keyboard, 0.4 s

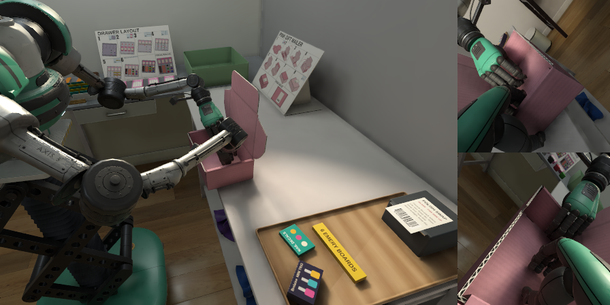R -24 548 683, 13 99 6, -33 -1 94, 28, tips 15 26 124, 21 67 124, 4 71 126, -13 71 121, -27 74 109. L -67 542 837, 27 96 5, -25 2 97, 34, tips 16 -30 124, 21 -81 125, 4 -77 125, -12 -73 122, -28 -65 110. Base. Camera 1346, -2 59 81, 100 3 0

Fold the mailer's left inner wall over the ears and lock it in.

R> z4 L> a1 w4 x4 thumb 0 -3 0
